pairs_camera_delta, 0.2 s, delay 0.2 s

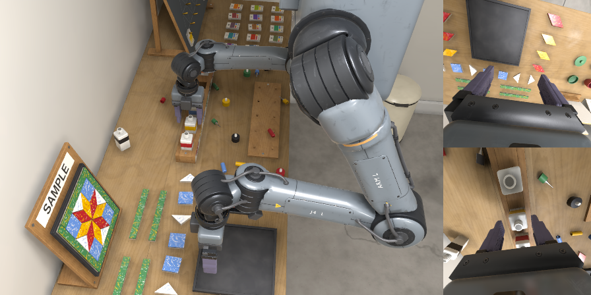R -105 -95 1481, -1 67 74, 99 9 -7, 58. L -19 225 1023, 0 67 74, -11 74 -67, 94. Base. Camera 1119, 0 -67 -74

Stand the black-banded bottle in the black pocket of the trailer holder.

R: position x=-83 y=-15 z=-43 rotation rx=+0.2 ry=+10.0 rz=+10.3 | L: position x=+0 y=+0 z=+0 | base forward=+0 left=+0 turn_left=+0.0
